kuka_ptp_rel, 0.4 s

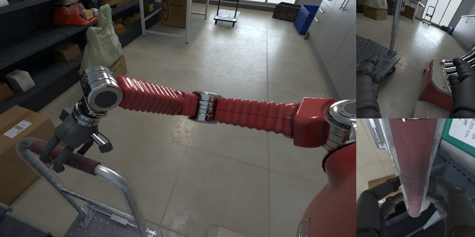R joints 85 19 -46 89 54 -87 -35, 727 -41 780, 46 37 -80, -2 91 41, 31, tips 19 -25 146, 18 22 147, -18 25 147, -18 -30 147. L joints 5 24 5 70 106 -87 -12, 356 245 372, 18 -96 -21, -92 -24 30, 126, tips 18 74 147, 18 -74 147, -18 -74 147, -18 74 147. Torso joints 163. Camera 370 125 1199, 21 -68 -70, -95 -32 3

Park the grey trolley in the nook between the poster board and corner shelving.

R: PTP_REL {A1 0.91, A2 1.21, A3 1.07, A4 2.55, A5 1.43, A6 -2.44, A7 1.10}
R: GRIP(40.5)
R: SET_thumb({thumb_x -0.3, thumb_y -7.7, thumb_z 0.4})
R: SET_index({index_x 0.0, index_y 9.0, index_z 0.0})
R: SET_middle({middle_x 0.0, middle_y 6.5, middle_z 0.2})
R: SET_ring({ring_x 0.0, ring_y -7.4, ring_z -0.8})
